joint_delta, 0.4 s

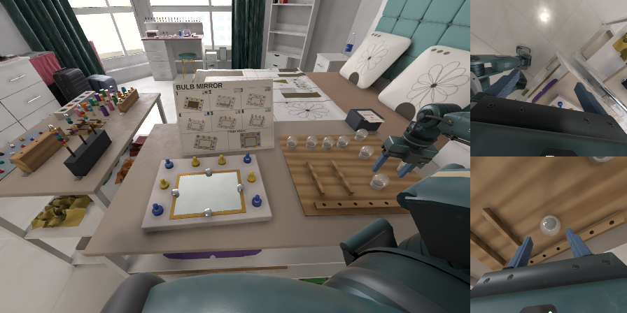R joints 93 106 -104 80 -88 77 18, 247 -679 894, 3 0 -100, -70 -72 -2, 66. L joints 135 80 -110 128 111 -103 144, 311 322 1086, 1 0 -100, 100 7 1, 110. Torso joints 393. Base. Head -26 42. Camera 104 -37 1328, 67 -33 -67, -44 -90 0

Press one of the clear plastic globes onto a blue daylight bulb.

R496498492494503488496500 B500500500
